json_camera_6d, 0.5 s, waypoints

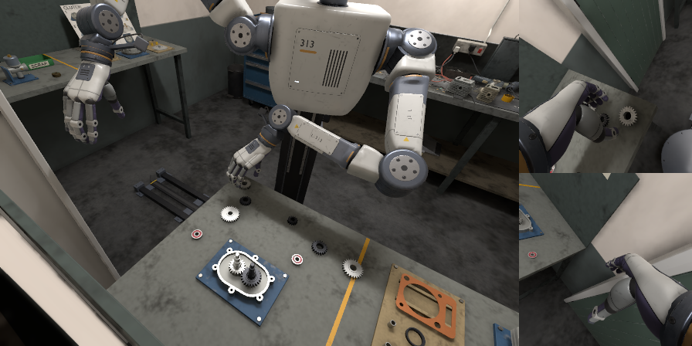R -368 -114 600, -7 75 66, -18 64 -74, 96, tips 15 -12 123, 21 106 124, 4 106 125, -13 107 122, -28 104 102. L -46 10 799, -7 75 66, 91 -23 35, 59, tips 15 -10 124, 21 -84 125, 4 -84 125, -12 -84 122, -28 -86 109. Base. Camera 607, 7 -75 -66
{"right": {"position": [-0.368, -0.114, 0.600], "rotation": [0.982, 0.168, -0.090, -0.178, 0.643, -0.745], "gripper": 0.096, "thumb": [0.015, -0.012, 0.123], "index": [0.021, 0.106, 0.124], "middle": [0.004, 0.106, 0.125], "ring": [-0.013, 0.107, 0.122], "little": [-0.028, 0.104, 0.102]}, "left": {"position": [-0.046, 0.010, 0.799], "rotation": [-0.414, -0.620, 0.666, 0.908, -0.228, 0.352], "gripper": 0.059, "thumb": [0.015, -0.010, 0.124], "index": [0.021, -0.084, 0.125], "middle": [0.004, -0.084, 0.125], "ring": [-0.012, -0.084, 0.122], "little": [-0.028, -0.086, 0.109]}, "base": [0.000, 0.000, 0.000]}

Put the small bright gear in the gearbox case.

{"right": {"position": [-0.368, -0.114, 0.600], "rotation": [0.982, 0.168, -0.090, -0.178, 0.643, -0.745], "gripper": 0.096, "thumb": [0.015, -0.012, 0.123], "index": [0.021, 0.106, 0.124], "middle": [0.004, 0.106, 0.125], "ring": [-0.013, 0.107, 0.122], "little": [-0.028, 0.104, 0.102]}, "left": {"position": [-0.049, 0.010, 0.834], "rotation": [-0.358, -0.633, 0.686, 0.931, -0.192, 0.309], "gripper": 0.060, "thumb": [0.015, -0.009, 0.124], "index": [0.021, -0.084, 0.125], "middle": [0.004, -0.084, 0.125], "ring": [-0.012, -0.084, 0.122], "little": [-0.027, -0.086, 0.109]}, "base": [0.000, 0.000, 0.000]}
